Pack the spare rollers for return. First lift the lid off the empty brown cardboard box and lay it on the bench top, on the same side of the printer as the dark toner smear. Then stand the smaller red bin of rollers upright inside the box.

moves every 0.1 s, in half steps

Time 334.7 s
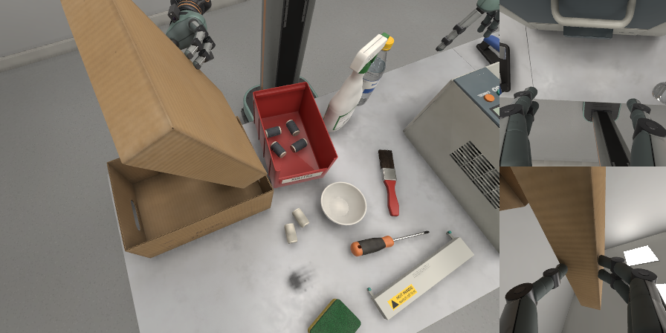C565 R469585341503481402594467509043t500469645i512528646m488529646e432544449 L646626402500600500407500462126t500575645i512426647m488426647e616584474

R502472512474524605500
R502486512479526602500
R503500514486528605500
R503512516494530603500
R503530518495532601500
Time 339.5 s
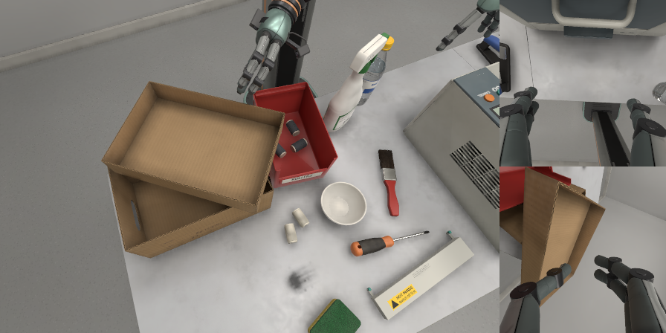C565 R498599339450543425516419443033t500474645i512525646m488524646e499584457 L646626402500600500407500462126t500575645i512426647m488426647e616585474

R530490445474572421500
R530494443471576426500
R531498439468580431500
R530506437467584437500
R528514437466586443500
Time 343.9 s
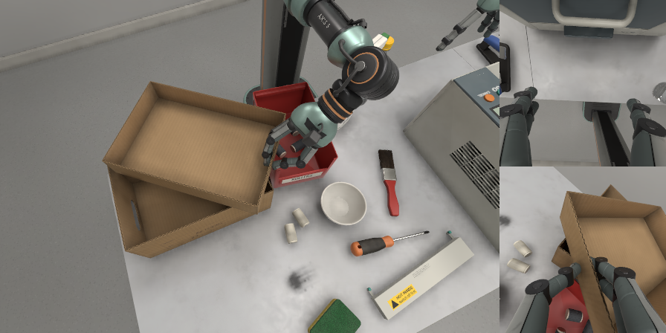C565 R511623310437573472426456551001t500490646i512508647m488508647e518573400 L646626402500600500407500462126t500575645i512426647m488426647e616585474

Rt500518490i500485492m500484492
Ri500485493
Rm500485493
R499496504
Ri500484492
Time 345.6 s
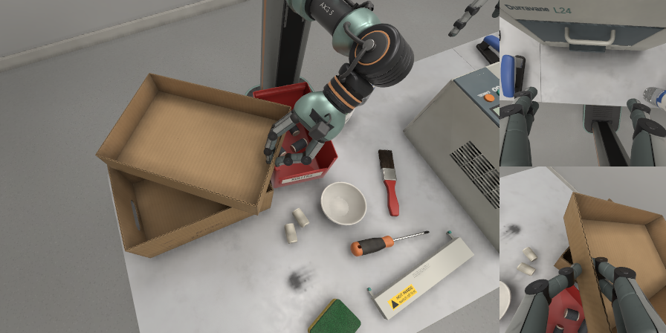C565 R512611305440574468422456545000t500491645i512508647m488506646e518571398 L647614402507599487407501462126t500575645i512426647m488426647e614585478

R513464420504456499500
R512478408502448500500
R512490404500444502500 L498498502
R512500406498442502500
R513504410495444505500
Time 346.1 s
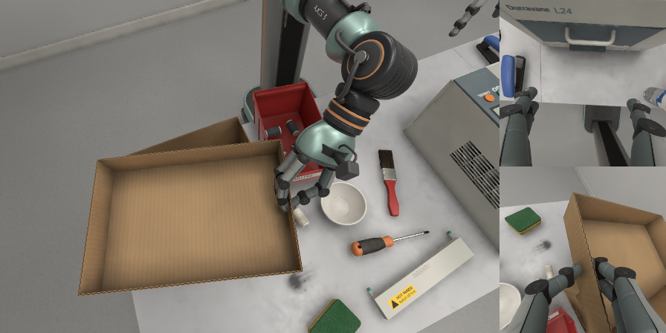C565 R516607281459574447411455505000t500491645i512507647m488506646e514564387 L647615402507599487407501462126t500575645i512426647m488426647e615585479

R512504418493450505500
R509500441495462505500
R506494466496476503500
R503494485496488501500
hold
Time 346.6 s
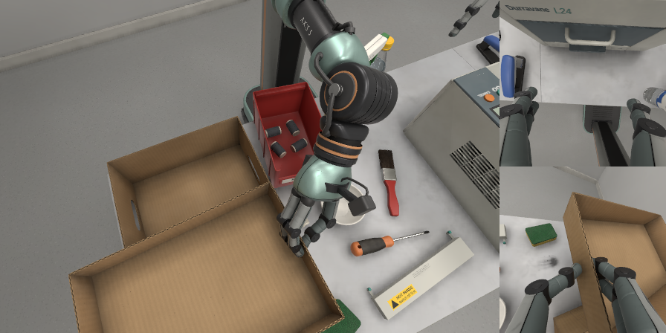C565 R518607266475571434414452481000t500491645i512507647m488506646e512558381 L647615402507599487407501462126t500575645i512426647m488426647e614585479

R501496504498498500500
hold
R499498504
hold
Rt500517492i500483491m500487494
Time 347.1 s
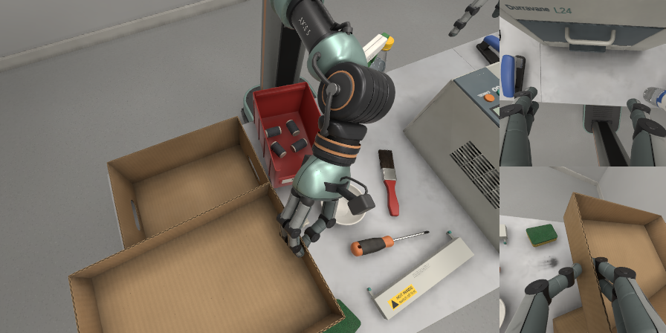C565 R518607266475571434414452481000t500491645i512507647m488506646e512559382 L647615402507599487407501462126t500575645i512426647m488426647e614585479

hold
L501496504
hold
hold
hold
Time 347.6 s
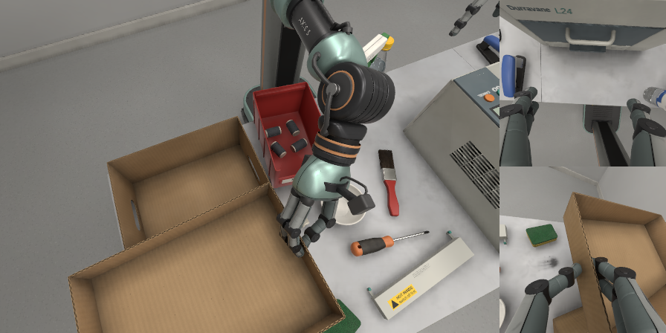C565 R518607266475571434414452481000t500491645i512507647m488506646e512559382 L647614402507599487407501462126t500575645i512426647m488426647e615585479

R500500502 L498502502
R500508502e503506495 L498512502e498512498
R501520504e504522497 L500524502e499526496
R499534504e504534497 L500536502e500538498
R500544502e503536495 L500546502e500542500
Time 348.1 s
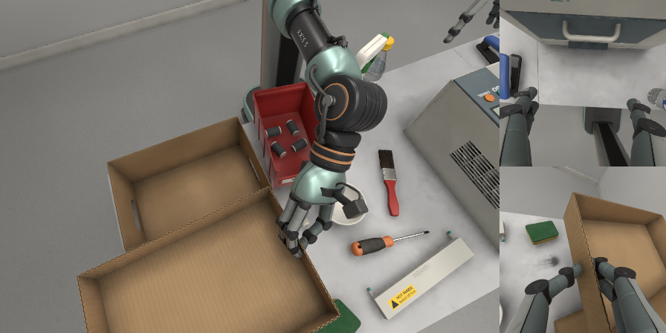C565 R518614266475571434414452481000t500491645i512507647m488506646e512563382 L647621402507599487407501462126t500575645i512426647m488426647e614590479

R500546502e503536495 L500548502e498542500
R501540504e504536497 L500542502e500540498
R499538504e504536497 L500540502e500540498
R499536504e504536497 L500536502e500540498
R498536502e503534495 L500536502e500540498
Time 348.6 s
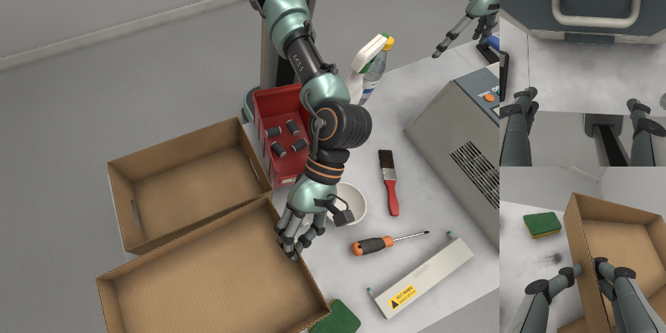C565 R519626266475571434414452481000t500491645i512507647m488506646e512574381 L647633402507599487407501462126t500575645i512426647m488426647e614601479

R498532502e503534495 L500534502e500540498
R500534502e504536497 L500538502e500540498
R501534504e504536497 L500536502e500540498
R501536504e504536497 L500536502e500540498
R499534504e502536498 L500536502e500540498
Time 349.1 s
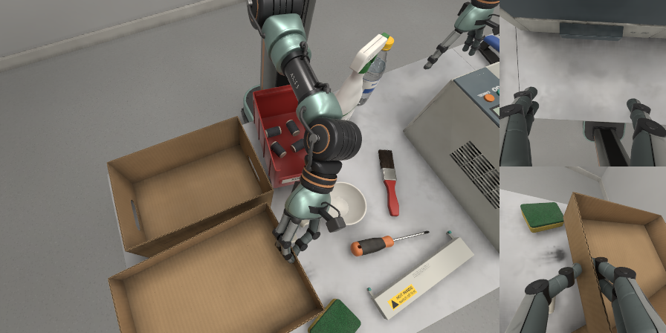C565 R519636266475571434414452481000t500491645i512507647m488506646e512584381 L647643402507599487407501462126t500575645i512426647m488426647e614611479

R498534502e502536498 L498536502e500540498
R498534502e503536495 L498536502e500540498
R500532502e504536497 L500534502e501540496
R501524504e502538498 L500526502e503540493
R501510504e502522498 L500512502e501524494
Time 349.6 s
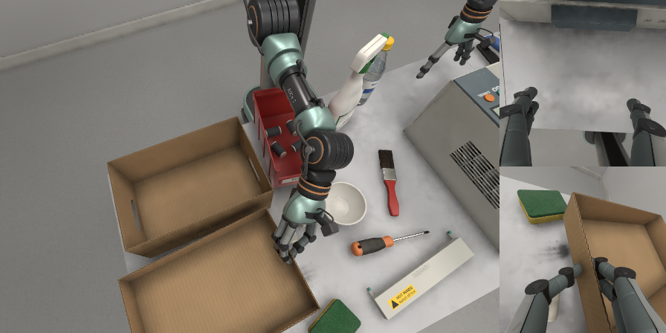C565 R519645266475571434414452481000t500491645i512507647m488506646e512595381 L647652402507599487407501462126t500575645i512426647m488426647e614622479

Re502504498 Le499508496
hold
hold
Ri500482491
hold
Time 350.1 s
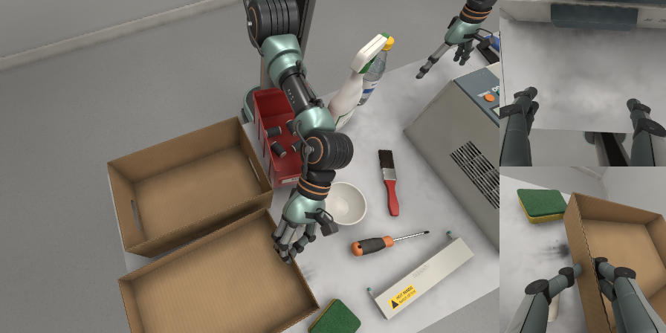C565 R519645266475571434414452481000t500491645i512507647m488506646e512596382 L647652402507599487407501462126t500575645i512426647m488426647e614623479

R498506502
R496518503500500500500
R496534503
R496544503
R499544504
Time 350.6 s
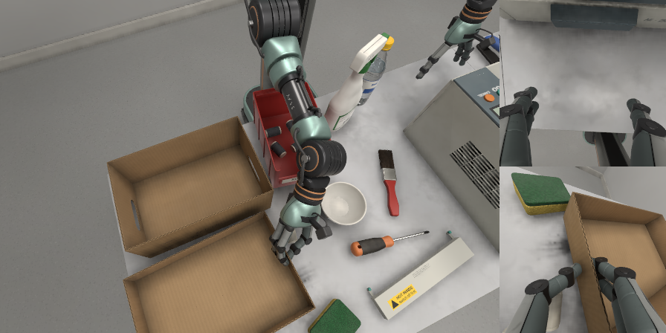C565 R518652266475571434414452481000t500491645i512507647m488506646e513594380 L647652402507599487407501462126t500575645i512426647m488426647e615623479

R501534504
R501520504
R499510504500500500500t500515493i500483491m500489495
R499504504t500507497i500492496m500495498
Rt500499500i500501500m500501500
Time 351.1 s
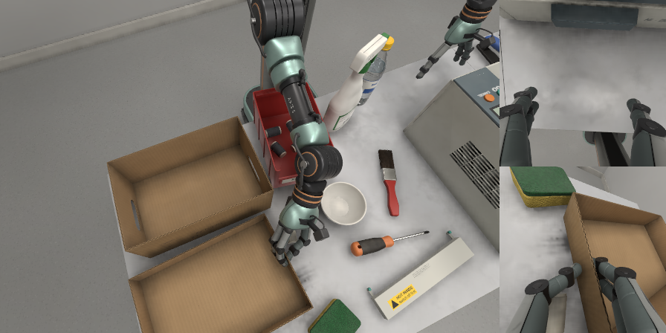C565 R518657266476571434414453481000t500491645i512508647m488506646e514592378 L647652402507599487407501462126t500575645i512426647m488426647e615623479

Rt500498500i500501500m500502500
Rt500497500i500502500m500502500
Rt500496500i500503499m500503499
Rt500490500i500510499m500510500
Ri500509499
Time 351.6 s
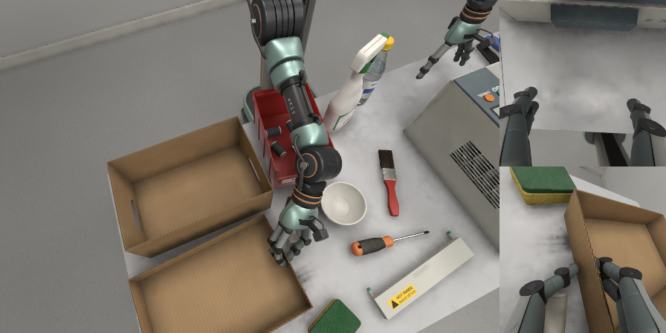C565 R518658266475571434414452481010t500485645i512513647m488511646e514592378 L647652402507599487407501462126t500575645i512426647m488426647e615623479

Rt500495500i500506500
hold
hold
Rm500501500
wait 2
R501494504 L500496502
R501486504e502488498 L500488502e500490498
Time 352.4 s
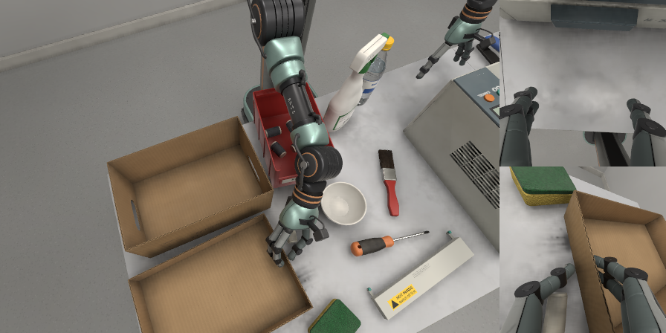C565 R518657266475571434414452481022t500480645i512519646m488519647e514592379 L647651402507599487407501462126t500575645i512426647m488426647e615623479

R499474504e502472498 L500474502e500476498
R498458502e502458498 L498460502e498462498
R499446504e498458500 L498450502e499456496
R499440504e498460502 L500444502e501456494
R499448504e500458500 L500450502e501458496
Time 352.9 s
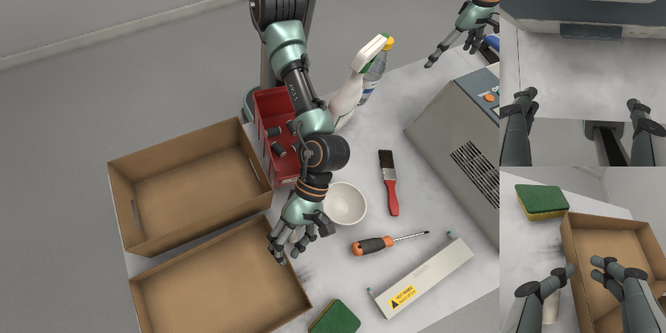C565 R518645266476571434414452481022t500480645i512519646m488519647e513584379 L647640402507599487407501462126t500575645i512426647m488426647e615613478

R499456504e502454498 L500456502e500458498
R499456504e502452498 L500458502e500458498
R500454502e502452498 L500456502e500456498
R498456502e501454496 L500456502e500458498
R499458504e501454496 L500458502e500460498
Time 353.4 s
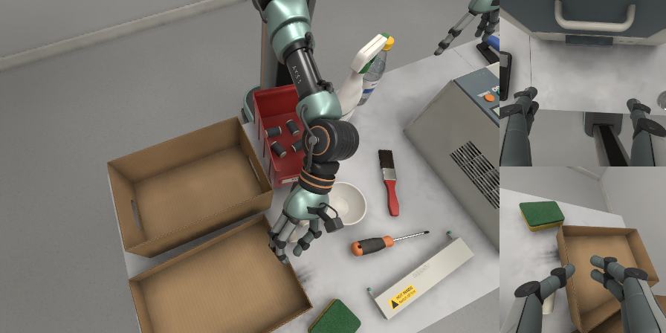C565 R518634266476571434414452481022t500480645i512519646m488519647e513573379 L647628402507599487407501462126t500575645i512426647m488426647e615602478

R499456504e502454498 L500458502e500458498
R501460504e503450495 L500464502e498458500
R501472504e506448491 L498474502e496462503
hold
hold
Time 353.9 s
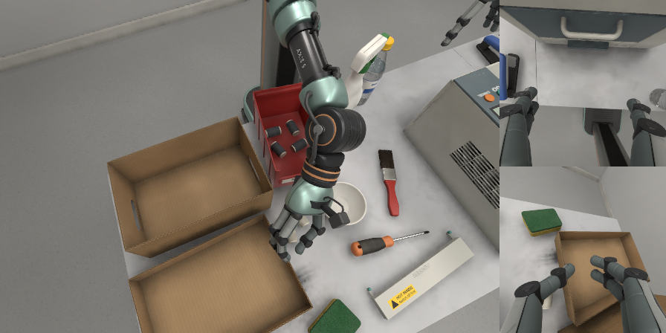C565 R518628266475571434414452481022t500480645i512519646m488519647e514562379 L646622402507599487407501462126t500575645i512426647m488426647e614593479

R498496502 L500498502
hold
hold
R499478506t500494500i500506500m500506500
R500462512500498502500t500486500i500514500m500514500
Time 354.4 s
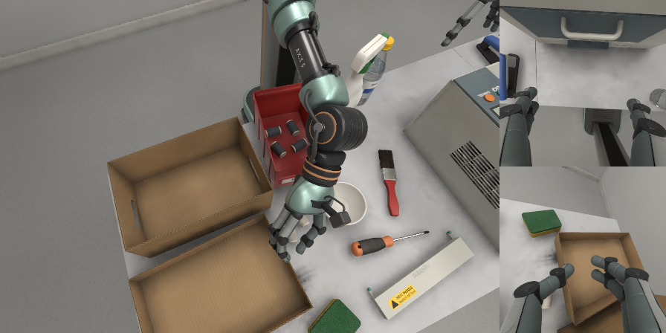C565 R518625266475571434414452481028t500477645i512522647m488522647e513563379 L647622402507599487407501462126t500575645i512426647m488426647e614593479

R500460531506486509500t500479500i500521500m500521500
R501464547512474518500t500475500i500526500m500526500
R501468557515464526500t500473500i500527500m500527500
R501472569521448535500t500472500i500528500m500528500
R501478579527432544500t500476500i500523500m500523500
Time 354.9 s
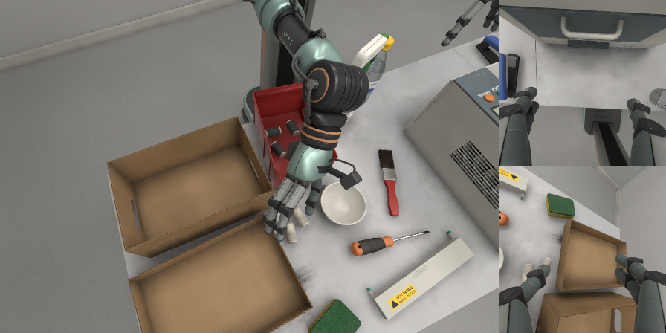C565 R519618281481575437439441447105t500438646i512560648m488560648e507576392 L647622402507599487407501462126t500575645i512426647m488426647e615593479

R503482589530420551500t500484500
R503486589528418549500i500510499m500510499
R504490591526416548500t500495499
R504492591526414548500t500498500
R503496589523412546500
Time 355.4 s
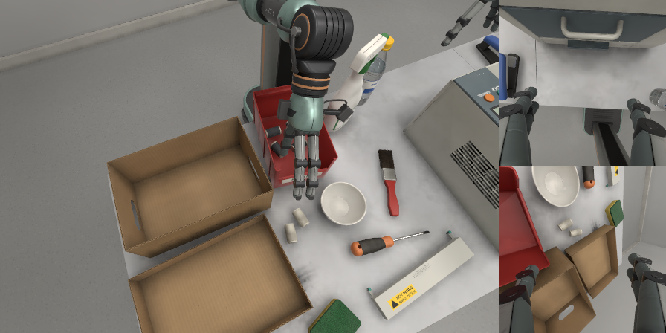C565 R520615305490583446522448417126t500425645i512574646m488574647e497585407 L647622402507599487407501462126t500575645i512426647m488426647e615593478

R503498587521412543500
R503502587518412539500
R503504589518410539500
R503506589516408538500
R503510589513406534500
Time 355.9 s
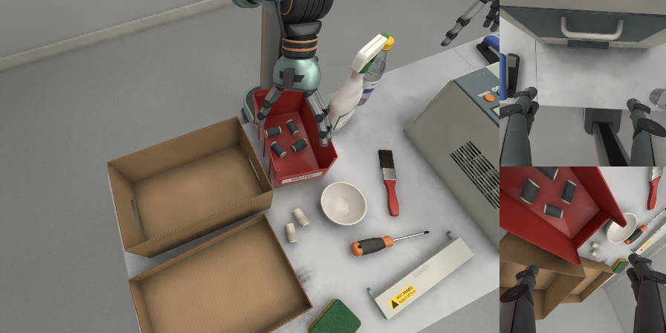C565 R521617328501589455590480462126t500425646i512574646m488574647e488589420 L647622402507599487407501462126t500575645i512426647m488426647e615593478

R505514585510408531500
R503516577507414527500
R504514560506432521500
R501510536503458514500
R502506518501478506500
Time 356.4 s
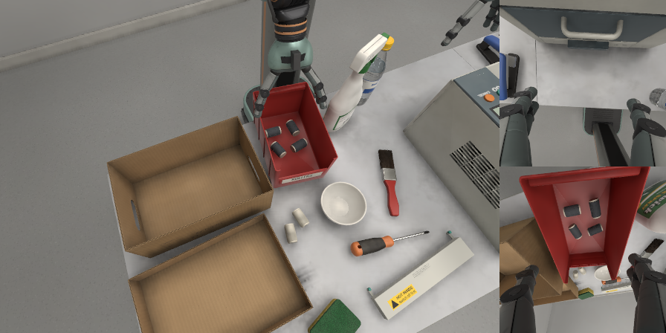C565 R522621344508592463598500520126t500425646i512574646m488574647e481590431 L646622402507599487407501462126t500575645i512426647m488426647e615593478

R501500506500492502500
hold
hold
hold
Rt500496497i500504498m500504498
Rt500487492i500513493m500513493
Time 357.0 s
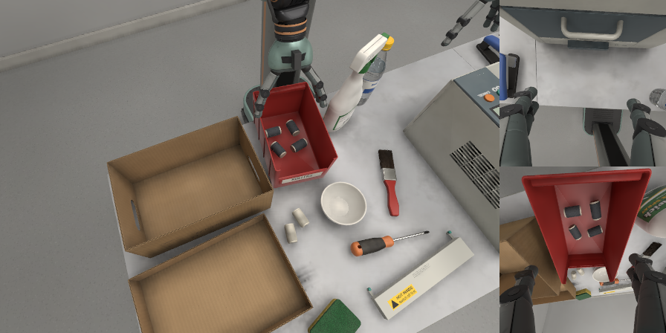C565 R522620344508592463598500521126t500423644i512576646m488576646e480590432 L647622402507599487407501462126t500575645i512426647m488426647e615593478

Rt500479485i500522487m500522487
Rt500478483i500523484m500523484
Rt500484487i500517488m500517488
hold
Rt500497497
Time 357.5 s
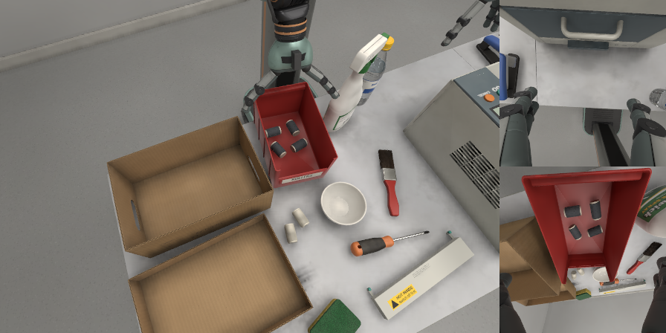C565 R522620344508592463598500521126t500398626i512603629m488603629e480590432 L647622402507599487407501462126t500575645i512426647m488426647e615593478

hold
R500500502t500503502i500496502m500496502
R507510503t500511510i500487508m500487508
R515524505t500505504i500497503m500497503
R517542505t500501501i500498501m500499500
R513554504t500504503i500497501m500497500
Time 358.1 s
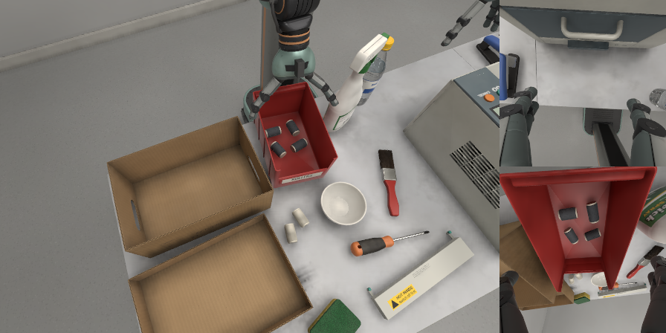C565 R525627344508593463598500521126t500404631i512596633m488596633e485591434 L647622402507599487407501462126t500575645i512426647m488426647e615593478

R505550503500502500500t500504504i500498501m500498500
R500540502t500505504i500496502m500496502
R498524500t500505503i500496502m500495503
R500512502t500515507i500487506m500486507
Rt500499500i500498501m500499500
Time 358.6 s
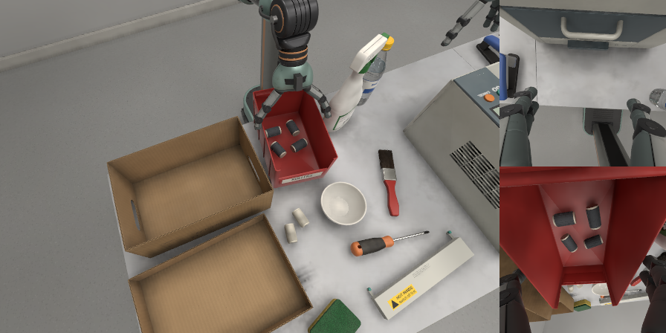C565 R525636344508593463598500520126t500415638i512586638m488585638e487592437 L646622402507599487407501462126t500575645i512426647m488426647e615593478

Rt500496498m500502499
R500498502t500493496i500502500m500503500
Rt500497498i500498503m500499502
Ri500496503m500496503
Ri500494504m500494504
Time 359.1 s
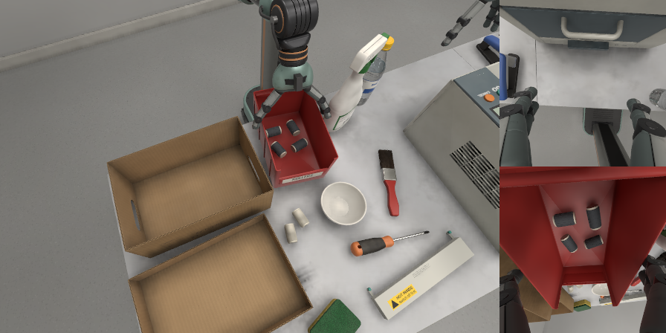C565 R525636344508593463598500520126t500408635i512586640m488587639e487592437 L647622402507599487407501462126t500575645i512426647m488426647e615593478

Ri500493504m500494504
Rm500495503
Ri500500499m500495503
Ri500501499m500495503
hold
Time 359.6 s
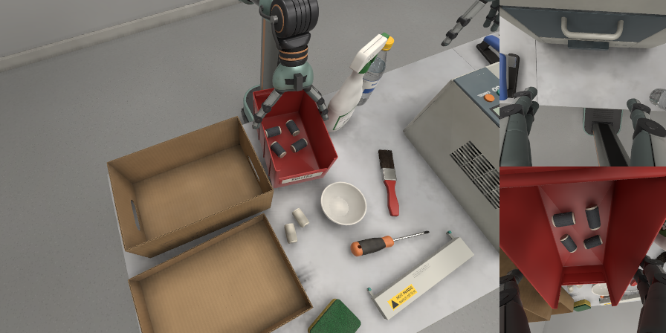C565 R525635344508593463598500520126t500408635i512583641m488580643e487592437 L647622402507599487407501462126t500575645i512426647m488426647e615593478

Rt500503502i500500501m500499501
Rt500511506i500492504m500492503
Rt500522510i500482507m500482506
Rt500530511i500475508m500474507
Rm500475507
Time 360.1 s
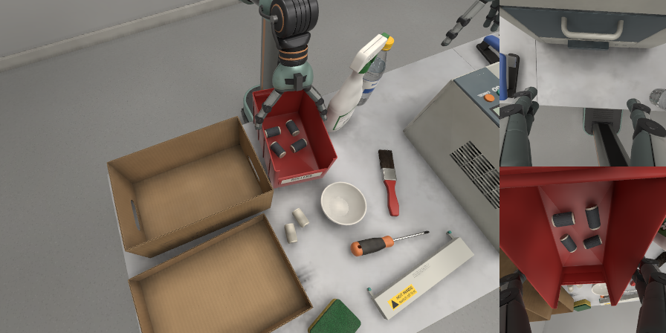C565 R525635344508593463598500520126t500414638i512578643m488577644e487592437 L647622402507599487407501462126t500575645i512426647m488426647e615593478

Rt500529510i500478507m500474507
Rm500474507
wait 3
R500496502
R500492502
R500478500
R500462500
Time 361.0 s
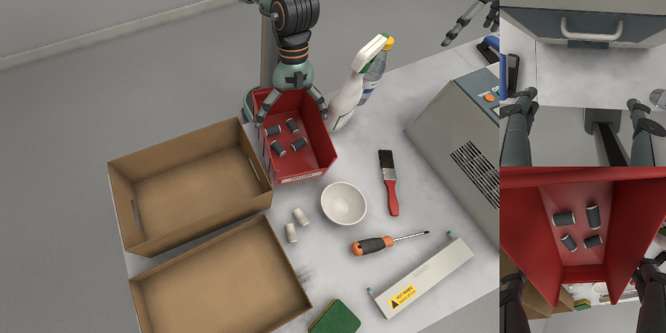C565 R525633344508593463598500520126t500414639i512578643m488577644e487592437 L647622402507599487407501462126t500575645i512426647m488426647e615593478

R502446502
R505430503
R508408500
R509394496
R508386490i500479506m500473507
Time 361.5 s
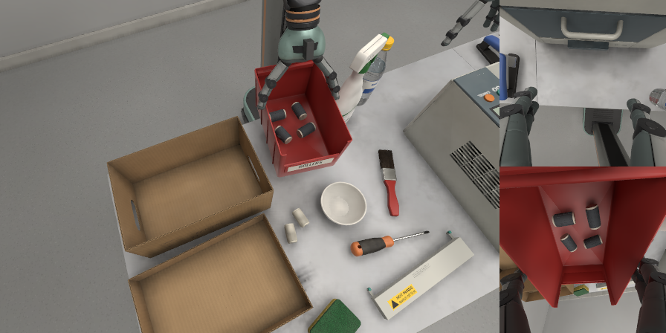C565 R527611343508593463598500520126t500414639i512578643m488577644e488591430 L647622402507599487407501462126t500575645i512426647m488426647e615593478

R499388484
R470406473500506500500
R442426463500516500500
R420456459500532500500
R415480460500548500500
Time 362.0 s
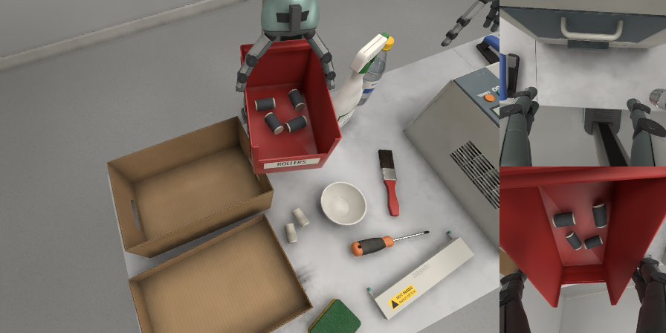C565 R517593335503593462600499508126t500414639i512577643m488577644e474582410 L647622402507599487407501462126t500575645i512426647m488426647e615593478

R419492461500556500500
R423496462498556500500
R426498464498558502500
R426500464500558502500
R423500462500558500500
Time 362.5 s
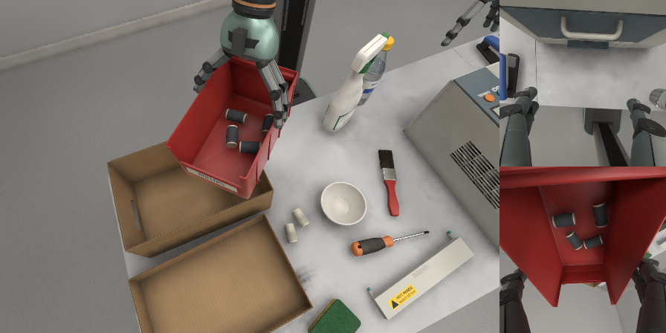C565 R493594323482593467588500452126t500414638i512577643m488577644e464573403 L646622402507599487407501462126t500575645i512426647m488426647e615593478

R420500459498560500500i500480506m500472507
R422500458498558500500
R425498460500558500500
R429496461500556502500
R435496462500552502500
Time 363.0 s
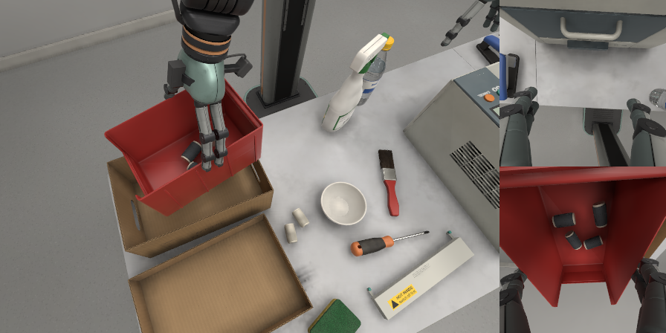C565 R472595311468593481551500414126t500414638i512577643m488577644e465567394 L646622402507599487407501462126t500575645i512426647m488426647e615593478

R453498470498536500500
R472498481498522500500
R489498494
hold
R503494505
